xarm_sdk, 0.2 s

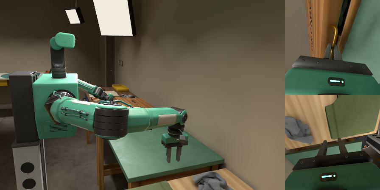R 554 -420 141, 0 0 -100, -100 -4 0, 36. L 466 547 114, 78 6 -62, -62 -4 -78, 10. Base. Camera 150 -1209 648, 29 93 -24, 96 -29 3
right.set_servo_cartesian([554.4, -419.9, 140.6, 179.8, 0.3, -87.9])
right.set_gripper_position(281)
left.set_servo_cartesian([466.0, 547.4, 114.0, -128.5, 0.2, -85.8])
left.set_gripper_position(77)
base.move(0.0, 0.0, 0.0)

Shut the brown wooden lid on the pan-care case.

right.set_servo_cartesian([554.2, -420.0, 140.8, 179.8, 0.3, -87.9])
left.set_servo_cartesian([465.5, 547.8, 114.0, -128.4, 0.6, -85.8])
left.set_gripper_position(66)
base.move(0.1, 0.0, 0.0)
